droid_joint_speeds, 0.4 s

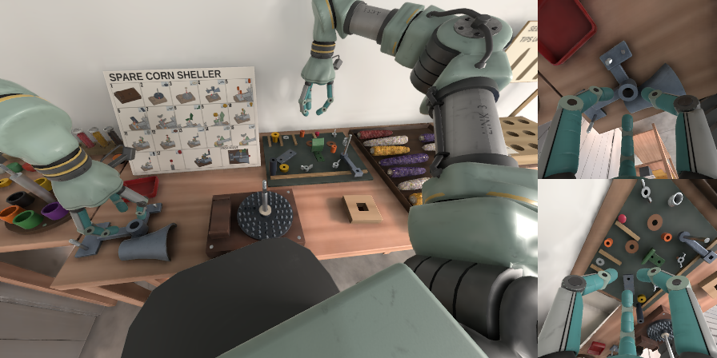R joints 119 42 -113 65 -109 118 -9, 574 -373 151, 0 0 -100, -98 20 0, 33, tips 0 -25 147, 21 12 146, -21 12 147. L joints 111 44 -99 119 -109 107 -62, 417 191 74, 0 0 -100, -21 -98 0, 46, tips 0 32 147, 27 -16 147, -27 -15 147. Torso joints 193. Base. Head -22 47. Camera 99 -30 429, 63 -25 -73, -37 -93 0

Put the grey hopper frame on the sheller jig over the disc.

[0.00, 0.00, 0.00, 0.00, 0.00, 0.00, 0.00, 0.77, 0.000, 0.000, 0.000, 0.000, 0.000, 0.000, 0.000, 0.000, 0.000, -0.04, 0.00, -0.01, 0.03, -0.03, -0.03, 0.04, 0.67, 0.000, 0.000, 0.000, 0.000, 0.000, 0.000, 0.000, 0.000, 0.000, 0.000, 0.000, 0.000, 0.000, 0.00, 0.00]
